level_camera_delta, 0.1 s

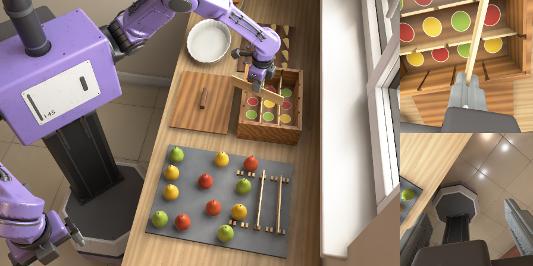R -301 806 245, 0 100 0, -80 0 -60, 94. L 188 1037 883, 0 100 0, -50 0 -86, 3. Base. Camera 1205, -1 83 56, 100 1 0

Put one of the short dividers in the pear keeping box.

R500500500 L539505546501470499497 B500500500
